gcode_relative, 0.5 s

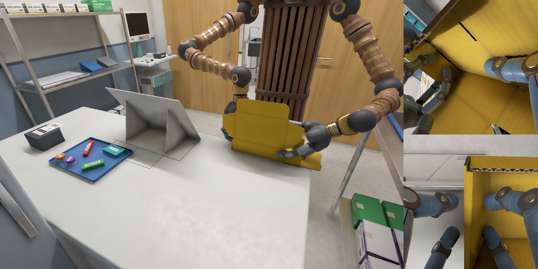R 646 -91 41, 0 0 -100, 70 71 0, 51, tips 0 -35 178, 35 1 179, 0 35 179, -36 0 179. L 657 112 48, 6 -83 -56, -5 56 -83, 114, tips 0 37 179, 94 -4 177, 0 -97 179, -63 -5 179. Base. Camera 1441 142 549, -76 -40 -52, -45 89 -4

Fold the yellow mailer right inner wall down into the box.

T1 G91 G1 X0.4 Y-0.8 Z6.4 A0.0 B0.0 C0.0 S51.5
T1 M100 (index) 0.1 -1.2 -0.7
T1 M100 (middle) 0.2 1.1 -0.8
T2 G91 G1 X0.0 Y0.0 Z0.0 A0.0 B0.0 C0.0 S123.0
T2 M100 (thumb) 0.0 -7.3 -0.8
T2 M100 (index) 4.8 0.7 -0.5
T2 M100 (ring) -6.7 4.4 0.4
